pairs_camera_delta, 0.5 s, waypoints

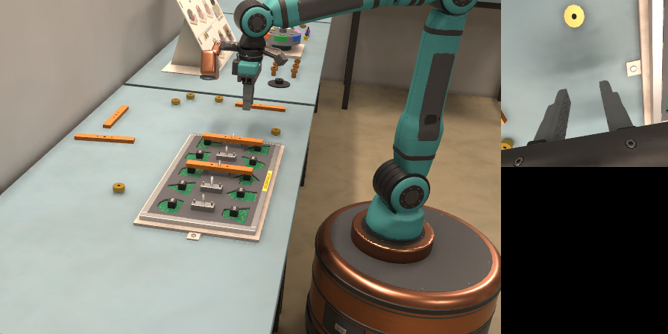R -7 -171 1621, -6 90 44, -16 43 -89, 36. Camera 647, 6 -89 -44

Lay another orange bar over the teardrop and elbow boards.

position x=+38 y=-43 z=+168 rotation rx=+0.4 ry=+0.0 rz=+0.1
